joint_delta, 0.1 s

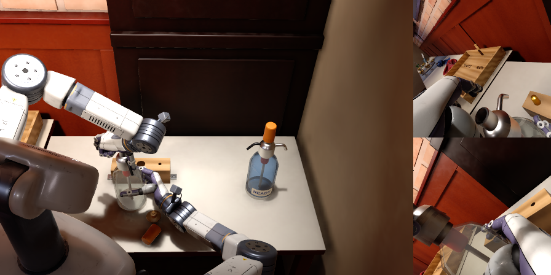R joints 57 15 -98 73 -132 -24 -78, 513 187 873, -33 94 0, 94 33 1, 92, tips 14 -10 123, 22 101 126, 4 94 127, -12 95 123, -28 104 102. L joints 115 21 -123 106 91 -109 160, 496 205 992, 3 22 -97, -8 -97 -22, 96, tips 15 16 121, 23 -106 124, 6 -106 125, -10 -40 66, -21 -39 60. Torso joints 676. Base. Camera -170 -382 1884, 66 30 -69, 44 -90 4

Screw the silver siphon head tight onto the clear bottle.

R502498495497500499507485t503525504i499491501m500493500r500495500l500500500 L503503496495514519500496t499496501i500512501m500512500r500500499l500500500 B500500500
